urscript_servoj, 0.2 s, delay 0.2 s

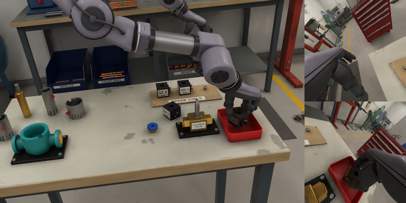R joints 27 15 46 35 -42 -37, 583 -385 55, 0 0 -100, 97 24 0, 37, tips 15 21 124, 23 72 125, 5 73 125, -12 42 56, -28 41 51. L joints 29 -15 55 159 49 -168, 623 2 134, 0 0 -100, -100 0 0, 96, tips 15 12 123, 26 -105 124, 5 -106 125, -16 -106 122, -40 -102 103. Torso joints 696. Camera 156 -1024 589, 21 82 -54, 95 -30 -8
servoj([0.4743, 0.2536, 0.7996, 0.6171, -0.7322, -0.6403]) # right
rq_move(157) # right
set_thumb([0.015, 0.021, 0.124]) # right
set_index([0.023, 0.072, 0.125]) # right
set_middle([0.005, 0.073, 0.125]) # right
set_ring([-0.012, 0.042, 0.056]) # right
set_little([-0.028, 0.041, 0.051]) # right
servoj([0.5082, -0.2690, 0.9573, 2.7815, 0.8467, -2.9345]) # left
rq_move(0) # left
set_thumb([0.015, 0.012, 0.123]) # left
set_index([0.026, -0.105, 0.124]) # left
set_middle([0.005, -0.106, 0.125]) # left
set_ring([-0.016, -0.106, 0.122]) # left
set_little([-0.040, -0.102, 0.103]) # left
set_torso([0.696])

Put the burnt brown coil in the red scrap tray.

servoj([0.5271, 0.2461, 0.6614, 0.6664, -0.6631, -0.7259]) # right
rq_move(196) # right
set_thumb([0.017, 0.042, 0.119]) # right
set_index([0.022, 0.062, 0.123]) # right
set_middle([0.005, 0.063, 0.122]) # right
set_little([-0.027, 0.040, 0.051]) # right
servoj([0.5091, -0.2689, 0.9559, 2.7822, 0.8465, -2.9343]) # left
